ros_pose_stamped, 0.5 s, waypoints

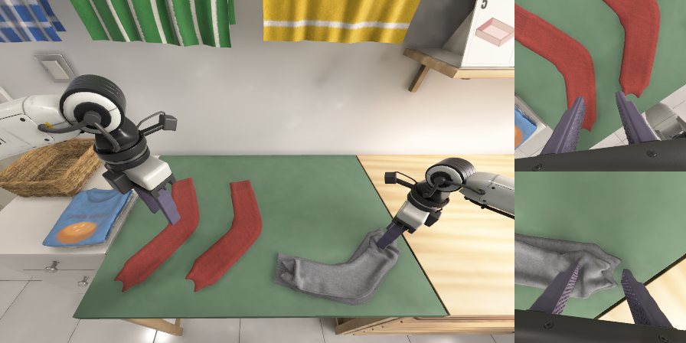R 417 -395 801, -3 3 -100, 66 -75 -5, 68. L 392 214 970, 0 0 -100, -49 -87 0, 49. Base. Head 0 45. Camera 152 0 1342, 71 0 -71, 0 -100 0
right_pose: {position: {x: 0.4165, y: -0.3945, z: 0.8013}, orientation: {x: -0.936, y: -0.352, z: 0.010, w: 0.022}}
right_gripper: {position: 0.0685}
left_pose: {position: {x: 0.3925, y: 0.2135, z: 0.9699}, orientation: {x: -0.967, y: 0.255, z: -0.001, w: 0.002}}
left_gripper: {position: 0.0495}
base: {forward: 0.0000, left: 0.0000, turn_left: 0.000}
head: {pan: -0.001, tilt: 0.783}

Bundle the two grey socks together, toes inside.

right_pose: {position: {x: 0.4165, y: -0.3944, z: 0.7972}, orientation: {x: -0.936, y: -0.352, z: 0.010, w: 0.022}}
left_pose: {position: {x: 0.3925, y: 0.2134, z: 0.9698}, orientation: {x: -0.967, y: 0.255, z: -0.001, w: 0.003}}
base: {forward: 0.0001, left: 0.0000, turn_left: 0.000}
head: {pan: -0.003, tilt: 0.781}
